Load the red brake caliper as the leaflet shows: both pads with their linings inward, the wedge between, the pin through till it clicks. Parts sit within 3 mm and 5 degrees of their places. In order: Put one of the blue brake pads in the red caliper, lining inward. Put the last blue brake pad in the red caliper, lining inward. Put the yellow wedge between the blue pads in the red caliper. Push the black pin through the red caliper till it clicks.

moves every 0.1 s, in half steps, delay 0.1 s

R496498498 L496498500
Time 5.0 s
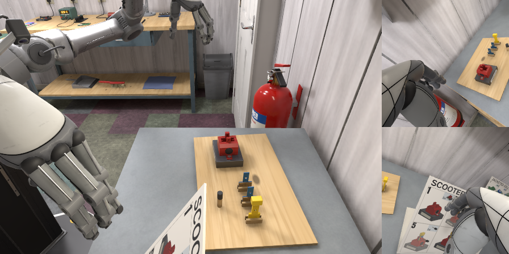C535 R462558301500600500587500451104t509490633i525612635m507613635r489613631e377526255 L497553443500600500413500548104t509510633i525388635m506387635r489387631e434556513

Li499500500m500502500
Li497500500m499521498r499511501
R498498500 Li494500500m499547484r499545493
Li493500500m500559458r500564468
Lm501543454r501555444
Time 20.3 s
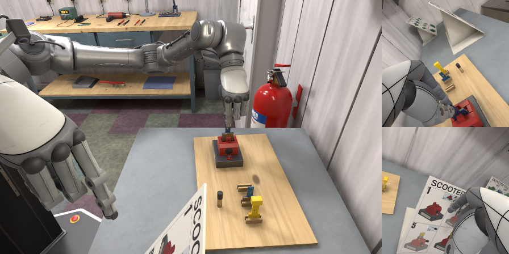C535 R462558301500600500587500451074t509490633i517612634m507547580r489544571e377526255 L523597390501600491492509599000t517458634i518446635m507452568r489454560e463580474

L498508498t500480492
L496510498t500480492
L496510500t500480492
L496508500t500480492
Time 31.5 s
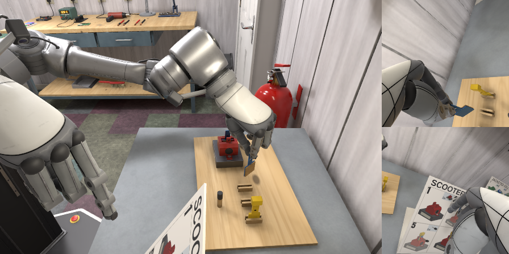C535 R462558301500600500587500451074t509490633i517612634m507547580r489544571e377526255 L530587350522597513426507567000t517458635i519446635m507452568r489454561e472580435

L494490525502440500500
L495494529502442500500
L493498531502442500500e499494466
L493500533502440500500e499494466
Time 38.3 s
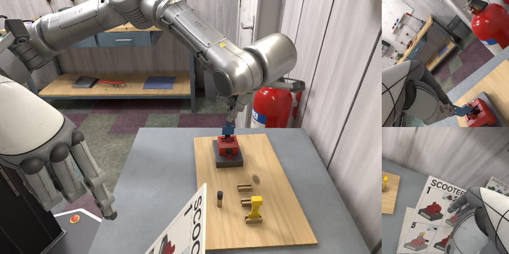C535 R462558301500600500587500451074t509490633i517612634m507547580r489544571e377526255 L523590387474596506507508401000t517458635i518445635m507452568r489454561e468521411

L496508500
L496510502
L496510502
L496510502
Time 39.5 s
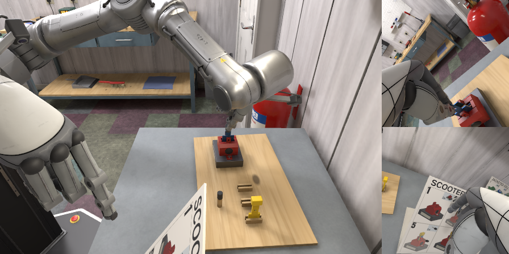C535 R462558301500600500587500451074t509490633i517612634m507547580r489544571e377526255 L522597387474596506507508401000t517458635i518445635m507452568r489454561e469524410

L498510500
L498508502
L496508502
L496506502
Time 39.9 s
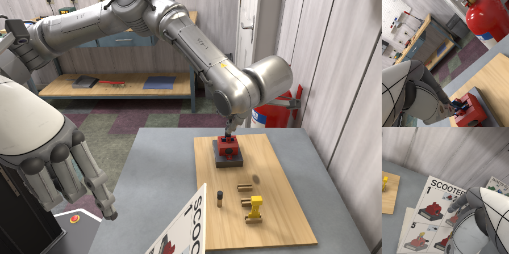C535 R462558301500600500587500451074t509490633i517612634m507547580r489544571e377526255 L523599387474596506507508401000t517458635i518445635m507452568r489454561e469525410

L496504500t504477490
hold
hold
hold
L498498502t503484494i502513495
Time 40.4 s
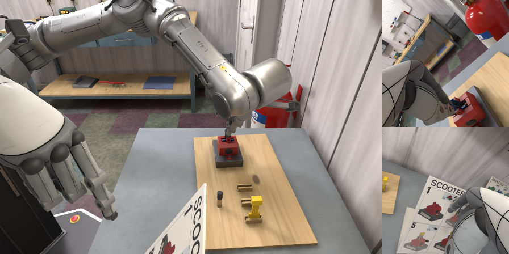C535 R462558301500600500587500451074t509490633i517612634m507547580r489544571e377526255 L522600387474596506507508401000t517457634i518445635m507452568r489454561e469526410

L498500502t501495499i501504499
Lt500501500i500499500
hold
Lt500500499i500499500
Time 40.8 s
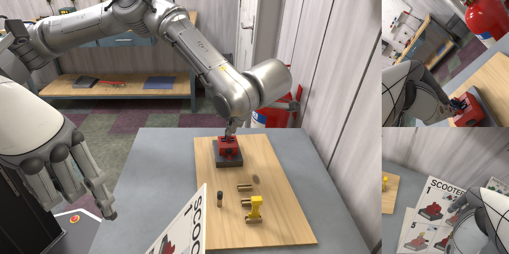C535 R462558301500600500587500451074t509490633i517612634m507547580r489544571e377526255 L522600387474596506507508401000t517459635i518445636m507452568r489454561e469526410

L496496502t500500499i499497500
L496490500t500501499i499494500
L496478500t499505499i498486500m500501504r500501503
L498462496500502500500t499509499i498483498m500501506r500502506
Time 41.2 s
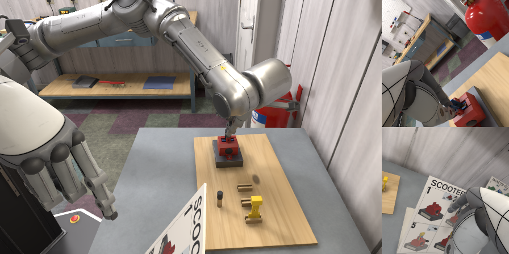C535 R462558301500600500587500451074t509490633i517612634m507547580r489544571e377526255 L522600387474596506507508401000t517461634i518445636m507452568r489454561e469526410

L497452490498510498500t498510500i498484499m500501508r500503507
L499462468497528492500t498510500i499489500m500500506r500501506
L501476448495544488500t498510500i500492501m499499504r500500505e486474479
L502490436495552486500t498511500i500492501m499500502r500500503e486478477
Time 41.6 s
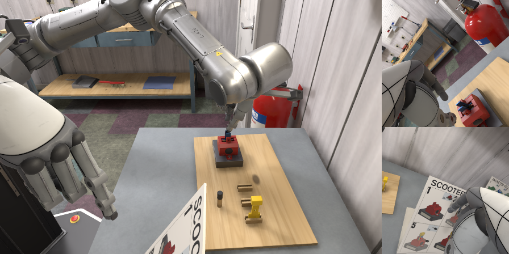C535 R462558301500600500587500451074t509490633i517612634m507547580r489544571e377526255 L523592385477597507498507400016t515471634i516426634m507453576r489457568e468520410

L504494433495554486500t498509500i500492501m500500502e486480481
L504498435493554487500t499505500m500500502r500500501e491484487
L504500437493554487500t500501500i500498500m500500502e491486493
L504498437491554487500e494488499
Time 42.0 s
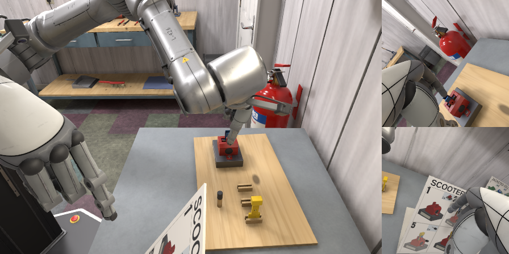C535 R462558301500600500587500451074t509490633i517612634m507547580r489544571e377526255 L525591371489599510462505408031t513482634i516417636m507453579r489457571e465515408

L504498437489554489500e497490506
L505498439487554489500e501494512
L507500439485554491500e503498516
L507500439485554491500e506502518
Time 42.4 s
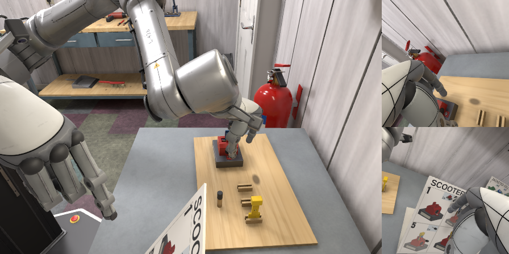C535 R462558301500600500587500451074t509490633i517612634m507547580r489544571e377526255 L527591358500600506430504429031t513482634i516417635m507453580r489456571e463511409

L507500441485554491500e508506519
L507506443483554493500e510512523
L507512445484554495500
L506520451484550495500
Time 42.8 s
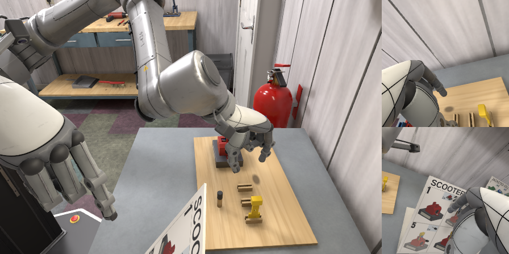C535 R462558301500600500587500451074t509490633i517612634m507547580r489544571e377526255 L529592344505600496408503460031t513482634i516417635m507453580r489456571e464511413

L506526457486546497500
L505524471488536499500
L502516482492524499500
L499506494494510499500
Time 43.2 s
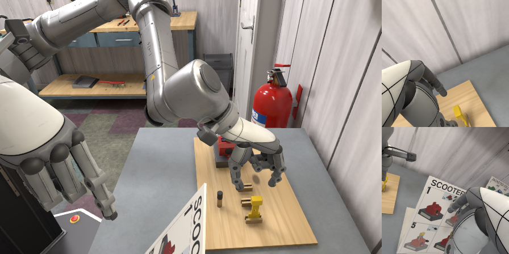C535 R462558301500600500587500451074t509490633i517612634m507547580r489544571e377526255 L530597335503599486400502491031t513482634i516417635m507453580r489456571e467516418

hold
L498498502498500500500
hold
hold
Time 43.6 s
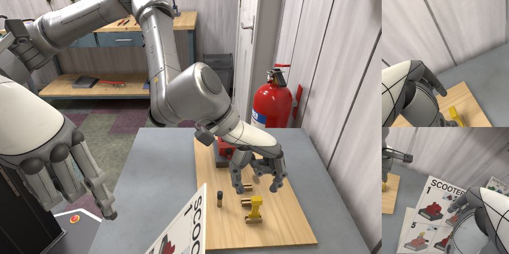C535 R462558301500600500587500451074t509490633i517612634m507547580r489544571e377526255 L530598334503599483400502496031t513482634i516417635m507453580r489456571e468518420

hold
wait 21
L498504502t500498500i500501500
L500510502t501495500i500505500
L502520504
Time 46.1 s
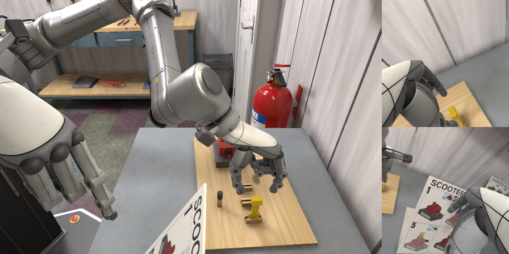C535 R462558301500600500587500451074t509490633i517612634m507547580r489544571e377526255 L530598334503599483400502496030t513481634i516417635m507453580r489456571e468518420

L503528506t501496500i500505500e505518490
L500530504t501497500i500505500
L498526502t501497500i500505500
L498518502t501497500i500505500
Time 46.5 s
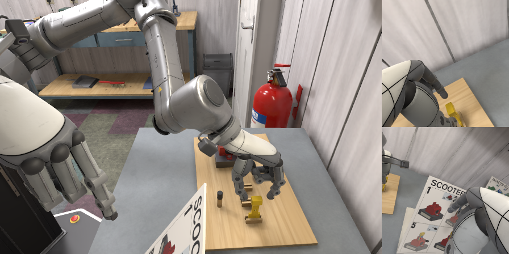C535 R462558301500600500587500451074t509490633i517612634m507547580r489544571e377526255 L531604334503599483400502496022t514476634i516424635m507453580r489456571e469520419

L496510502t501497500i500505500
Lt501497500i500505500
Lt501497500i500505500
Lt501497500i500505500
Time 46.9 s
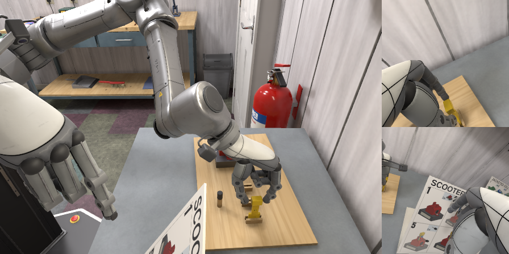C535 R462558301500600500587500451074t509490633i517612634m507547580r489544571e377526255 L531606334503599483400502496015t515473634i517429636m507453580r489456571e470522419

Lt500497501i500505500
Lt500497501i500506500
Lt500496500i500506500
Li500504499
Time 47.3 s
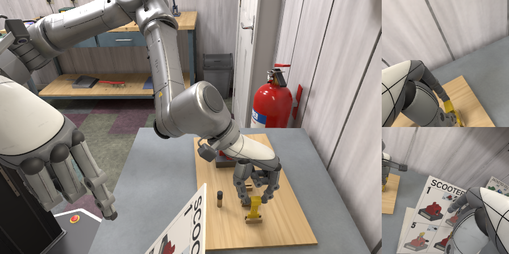C535 R462558301500600500587500451074t509490633i517612634m507547580r489544571e377526255 L531606334503599483400502496010t515470635i517434636m507453580r489456571e470522419

L498500500t501490497i502509497m500500498r500500498
Lt502483495i503515494m500500496r500500497
Lt502482494i503516493r500500497
L498498502t502481495i503518494m500500497r500500497
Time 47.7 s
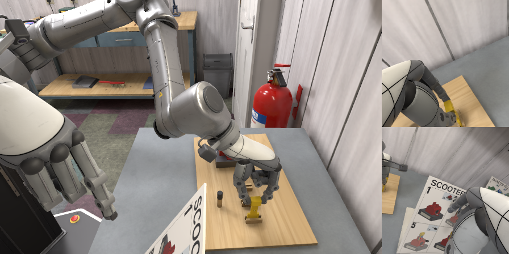C535 R462558301500600500587500451074t509490633i517612634m507547580r489544571e377526255 L531606334503599483400502496008t515469634i517436636m507453577r489456569e470522419

L498492502t501482495m500500497r500500497
L498484502t501482495m500500497r500500497
L498472500t502482495i502518493m500500497r500499497
L498460500t502482495m500500497r500499497
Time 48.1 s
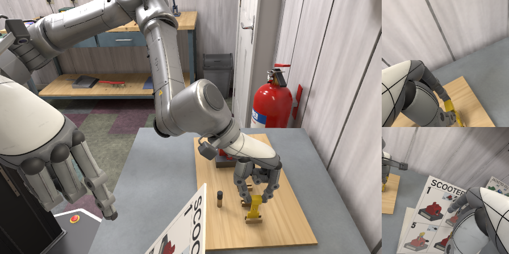C535 R462558301500600500587500451074t509490633i517612634m507547580r489544571e377526255 L531605335503599483400502496008t515468634i518436636m507452573r489456566e470522419

L496444502t502482495m500500497r500499497e492476501
L497434506t502482495m500500497r500499497e488468503
L494422519t502482495m500500497e485460517
L493414535t502482495m500499497r500499498e485456533
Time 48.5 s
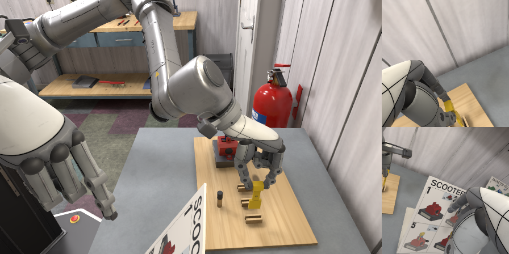C535 R462558301500600500587500451074t509490633i517612634m507547580r489544571e377526255 L531594335503598483400502496008t515469634i518436636m507452570r489455562e468516421

L489430559t502482495r500499499e487462555
L487460579t502482495e490476571
L486486592t502482495e491488581
L486498592t502482495e491494581
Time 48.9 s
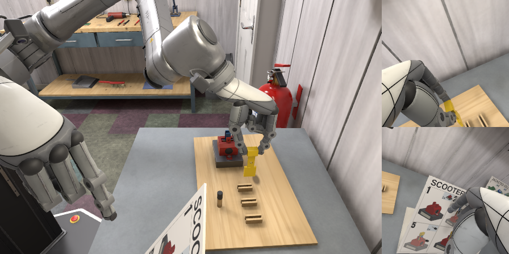C535 R462558301500600500587500451074t509490633i517612634m507547580r489544571e377526255 L529582348504598483400503496009t515469634i518436636m507451567r489454560e465508433

L484502594t502482495e489498581
L484502592t502482495e485502582
L484500592t502482495e483504580
L484500590t502482495e481506578
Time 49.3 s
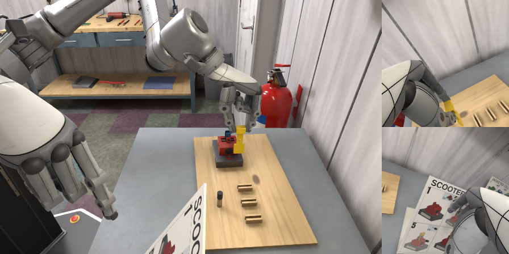C535 R462558301500600500587500451074t509490633i517612634m507547580r489544571e377526255 L526582367504598483400503496009t515469634i518436636m507451567r489454560e462506451

L484500588t502481495e479508576
L485502584e476512570
L488500565e481510552
L490500541e487506531
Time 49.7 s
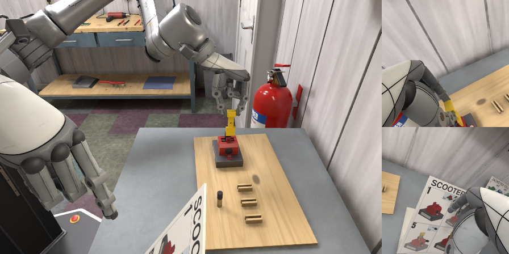C535 R462558301500600500587500451074t509490633i517612634m507547580r489544571e377526255 L524583385503598483400503496009t515469635i518436636m507451567r489454560e457508469

L494498519500502500500
hold
hold
hold
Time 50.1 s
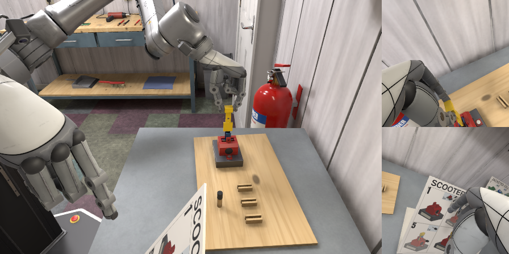C535 R462558301500600500587500451074t509490633i517612634m507547580r489544571e377526255 L523583389503598482400503497009t515469635i518436636m507451567r489454560e454509474

hold
hold
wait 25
L498498502500498502500
L500500502500496502500
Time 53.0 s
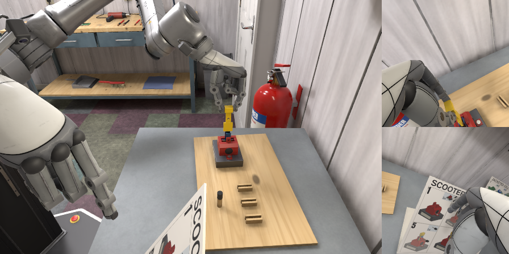C535 R462558301500600500587500451074t509490633i517612634m507547580r489544571e377526255 L523583389503598483400502497009t515469635i518436636m507451567r489454560e454509474

L500508502502494502500
L500518500
L498526500
L498526500
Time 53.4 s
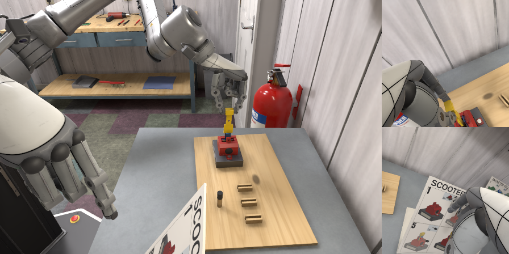C535 R462558301500600500587500451074t509490633i517612634m507547580r489544571e377526255 L524586389502599484400501493009t515468635i518436636m507451567r489454560e455509473

L496520500
L496512498
Lt504481494i502516494
hold
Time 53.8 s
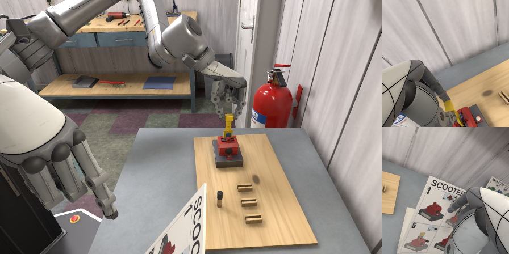C535 R462558301500600500587500451074t509490633i517612634m507547580r489544571e377526255 L523590390502599484400501494009t515468635i518436636m507451567r489454560e456511472

L498498500
hold
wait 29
L496498498
L496500498498502498500
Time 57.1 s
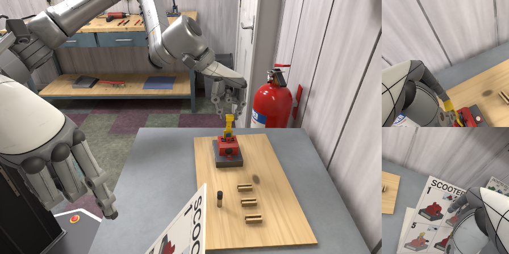C535 R462558301500600500587500451074t509490633i517612634m507547580r489544571e377526255 L524590390502599484400501494008t516468634i517435636m507451567r489454560e457512472

L496502498e507516505
L496506500498502498500e508520505
L498508500e508514499
L498508498e508510495
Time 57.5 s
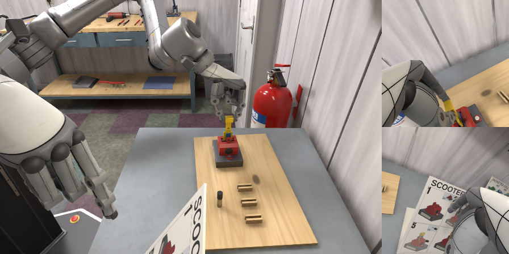C535 R462558301500600500587500451074t509490633i517612634m507547580r489544571e377526255 L523591389503598482400502495008t516468634i517435636m507451567r489454560e457514474

L498508498e507508493
L496508498
L496508500
L496510500
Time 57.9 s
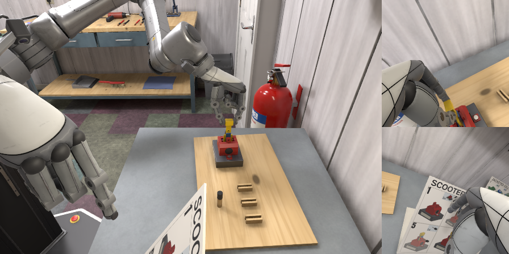C535 R462558301500600500587500451074t509490633i517612634m507547580r489544571e377526255 L523594389503598482400502495008t516468634i517435636m507451567r489454560e458515474

L498510500
L498508500
L498508498
L496508498
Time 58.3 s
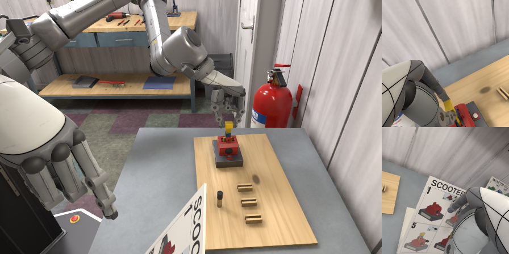C535 R462558301500600500587500451074t509490633i517612634m507547580r489544571e377526255 L523596389503598482400502495008t516468634i517435636m507451567r489454560e458516474

L496508500
L498508500
L498506500
L498504498
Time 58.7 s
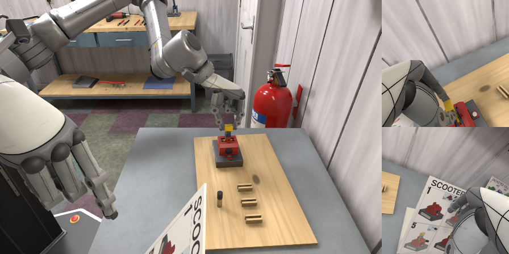C535 R462558301500600500587500451074t509490633i517612634m507547580r489544571e377526255 L523598389503598482400502495008t516468634i517435636m507451567r489454560e459518474

L496500498
hold
hold
hold
R501504514496494500500t500503501i499493502 L498498500t502486496i502514495
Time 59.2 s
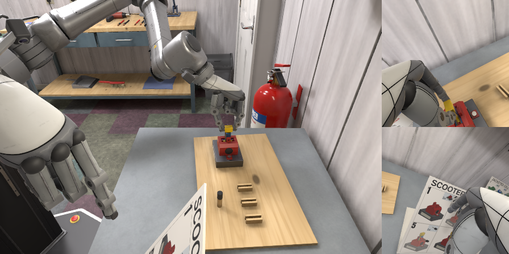C535 R462558301500600500587500451074t509490633i517612634m507547580r489544571e377526255 L523599389503598482400502495008t516468634i517435636m507451567r489454560e459518473

R509512531490488501500t501507501i499490502 L498500500t501495499i501506499
R521526560480478502500t502510501i500487501 Lt500501500i500499500
R532536586472468502500t502511500i500488500
R535542601466462503500t501509500i500490500
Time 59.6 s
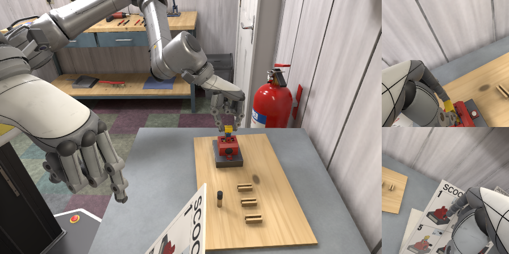C535 R466562309499600490592497462059t510499634i516600636m507547580r489544571e382525259 L523599389503598482400502495011t515469635i517434636m507451567r489454560e459518473

R535544605464460503500t502509500i500491500 Lt500501500i500499500
R535546605464460503500t502509500i500490500 Lt500502500i500498500
R537548605466460503500t502510500i500489500 Lt499506499i499492499m500500502r500501503
R537546603466460503500t502509500i500490500 Lt498508499i499489499m500503505r500501506
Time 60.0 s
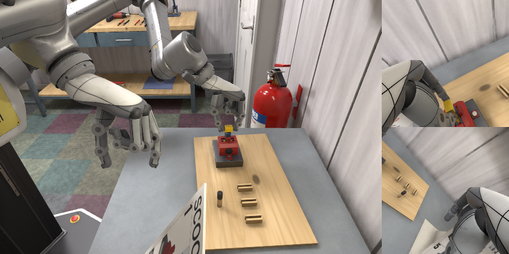C535 R474571330502594465599494491041t512510634i516587636m507547580r489544571e397524275 L523599389503598482400502495013t515471634i517432636m507451567r489454560e459518473

R539548599464458501500t502509500i500495500e556516591 Lt498510500i499488500m500500506
R549552582464456497500t500499500e547524582 L496498500496500500500t498510500i500489500m500503506r500501506
R563556559463456495500t500505499i501490498m500500499r500500499e538530569 L496498504492500501500t498510500i500490500m500500507r500501505
R578554523465456491500t500498500i500498500m500499500r501500500e526534542 L495502510484502501500t498510500i500489500m500500506r500502504
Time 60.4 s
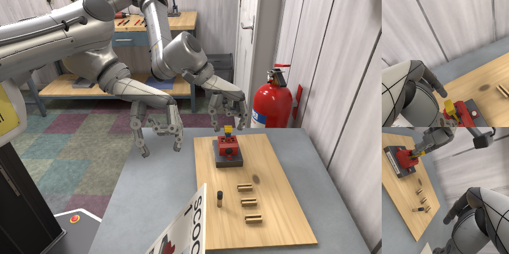C535 R485582348515582444597497522031t513517634i516581636m507547580r489544571e408526294 L523599390503598480400502495030t513482634i516418635m507454575r489455568e459518474

R586554496467456487500t501502500m500500501r500499500e516536519 L495508516478502500500t498511500i500489500
R586560478468456483500t500504501m500500501r500500501e509520513 L496512518474502500500t498511500i500489500m500499502r500501501
R576562475472458482500t501510499i501492498m500500499r500500499e508498523 L495510516474502500500t499507500
R556564479476462482500t500501500i499500500m500500499r500501500e506492526 L495508514478502502500t499502500
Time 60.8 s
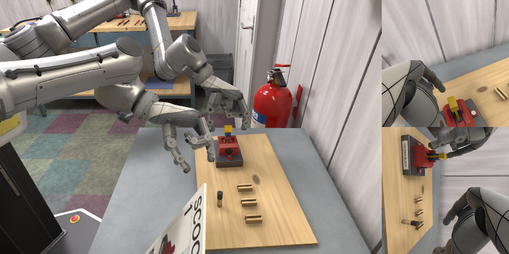C535 R504593348540564434586498551026t514520634i517579636m507547581r489543572e413531301 L523601392502594466400501496051t511496634i516404635m507453580r489457571e456522481

R535562485480468484500t500501500i499501500e506498524 L497504508486500501500
R517552488487478489500i499505501m500500501e506506518 L496500502
R507532489493486493500e505508512
R501514494e503506506
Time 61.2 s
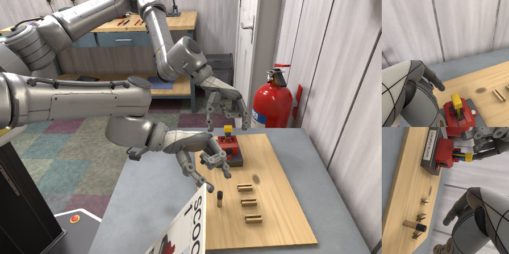C535 R512605346558551436574499567024t514523634i516578635m507547580r489544571e414530307 L523602393501591458400500496053t511496634i516402635m507453580r489457571e454525486

hold
hold
hold
hold
R496498498
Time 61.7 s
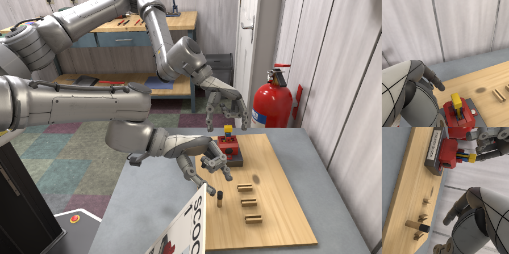C535 R512606345560550437573498568024t514523634i516579636m507547580r489544571e414530307 L523602393501591458400499496053t511496634i516402635m507453580r489457571e454525486

hold
L498498498
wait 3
R498502498t501505500i500496500 L496502498t500498500i500504500
R498508500t501506500i500494500 L496508498t500497500i500505500
R498518500t501506500 L496520498500502500500i500505500
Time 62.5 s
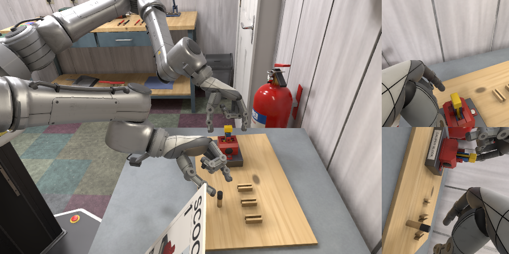C535 R512606345560550437573498568021t514525634i516577636m507547580r489544571e414530307 L523603393501591458400499496051t511496634i516404635m507453580r489457571e454525486

R496526500t501505500i500494500 L498528498t500497500i500505500
R496528498t501505500i500494500 L498530500t500497500i500505500
R496524498i500494500 L498524500500500498500t500497500i500505500
R496514498t501504500i501494500 L496516498t500497500i500505500
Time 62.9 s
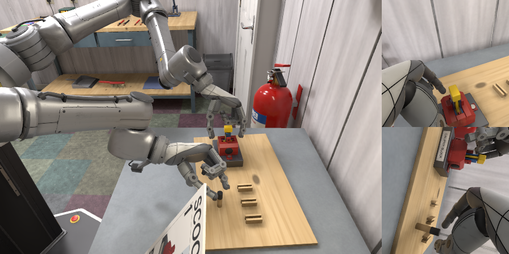C535 R512612345560550437573498568010t515532634i517570636m507547580r489544571e415534308 L523609393501591458400499497044t512492634i516411635m507453580r489457571e456528486

R496508500t501504500i501494500 L496510498t500497500i500505500
R498502500t501505500i501494500 Li500505500
Rt501504500i500494500 Lt500498500i500505500
Rt501505500i500494500 Lt500498500i500505500
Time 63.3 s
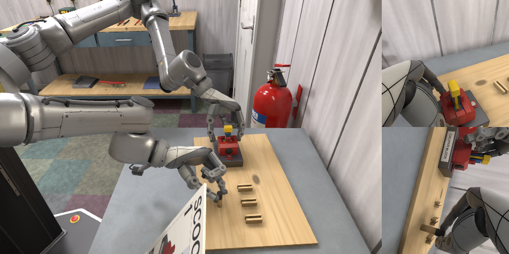C535 R512614345560550437573498568003t516536635i517563636m507547580r489544571e415536308 L523611393501591458400500497039t512489634i516416635m507453580r489457571e456530486

Rt501508497i501490496m500500499r500500499 Li500501500
Rt502518493i504481492m500500497r500500497 Lt500498500
Rt503526489i505475487m500500496 Lt500497500i500499500
Rt502525490r500500497
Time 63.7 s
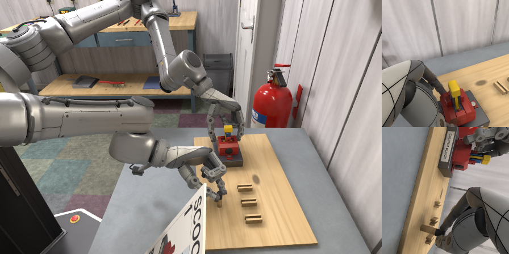C535 R512614345560550437573498568000t516538634i519561636m507547579r489544570e415536308 L523611393501591458400500497036t512487634i516417636m507453580r489457571e456530486

Rt502525490i503475488m500500497r500500497 Lt500496500
Rt502525490m500500497r500500497
Rt502525490m500500497r500500497 Lt500496500
Rt503525490m500500497r500500497
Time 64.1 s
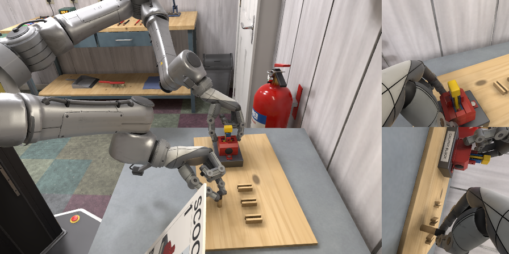C535 R512614345560550437573498568000t517538634i518561635m507547575r489544566e415536308 L523611393501591458400500497033t513484634i516417636m507453580r489457571e456530486

Rt503525490m500500497r500501497 Lt500500499i500501500
R494498499t503525490m500500497r500501497 Lt500491499i501511499m500500499r500499499
R492496499t503525490m500500497 Lt501481497i502520496m500500496r500500497
Rt503524491m500500497r500501498 Lt502474495i503526494
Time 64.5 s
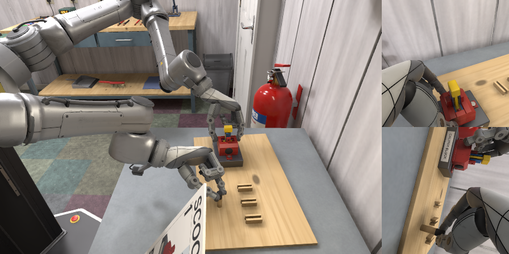C535 R512614345560550437573498568000t517538634i518561635m507547571r489545562e415536308 L523611393501591458400500497031t513482634i516418636m507453579r489456570e456530486

R494496499t503524491m500501498 Lt502474495m500500497r500500497
Rt503524490m500501498r499501499 Lt502472494i503526493m500500497r500500497
Rt503524490m500501499 Lt502473494m500500497r500500497
R494494499t503524490m500501499 Lt502473494m500500497r500499497
